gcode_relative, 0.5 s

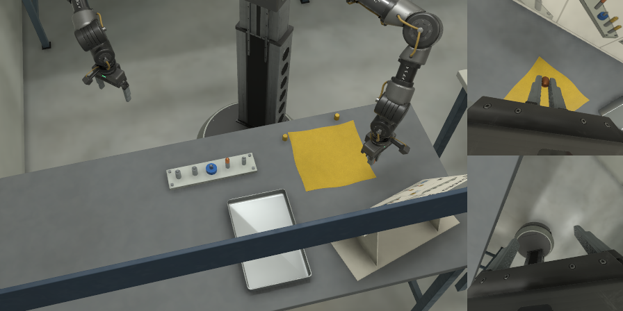R 503 -275 173, 0 0 -100, 0 -100 0, 110. L 272 640 118, 0 1 -100, 95 -32 0, 15. Base. Camera 1358 783 1690, -46 -30 -84, -51 86 -3

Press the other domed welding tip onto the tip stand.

T2 G91 G1 X47.1 Y-107.9 Z-1.2 A-0.2 B-0.1 C-4.0 S0.3
